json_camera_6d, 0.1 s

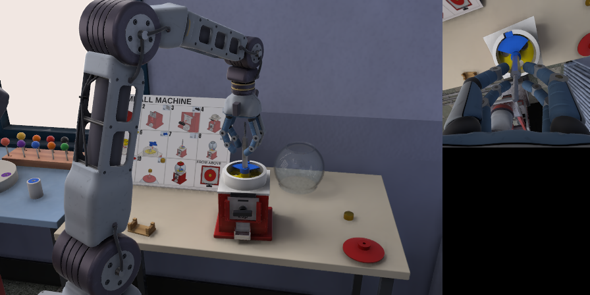R 57 -2 1163, 1 91 41, 91 16 -38, 22, tips 18 -19 146, 18 19 147, -18 18 146, -18 -18 146. Base. Camera 728, -1 -91 -41
{"arm": {"position": [0.057, -0.002, 1.163], "rotation": [0.411, -0.376, 0.830, 0.912, 0.155, -0.381], "gripper": 0.022, "thumb": [0.018, -0.019, 0.146], "index": [0.018, 0.019, 0.147], "middle": [-0.018, 0.018, 0.146], "ring": [-0.018, -0.018, 0.146]}, "base": [0.000, 0.000, 0.000]}

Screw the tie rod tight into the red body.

{"arm": {"position": [0.065, -0.002, 1.161], "rotation": [-0.065, -0.405, 0.912, 0.998, -0.040, 0.053], "gripper": 0.022, "thumb": [0.018, -0.019, 0.146], "index": [0.018, 0.019, 0.146], "middle": [-0.018, 0.019, 0.146], "ring": [-0.018, -0.018, 0.146]}, "base": [0.000, 0.000, 0.000]}
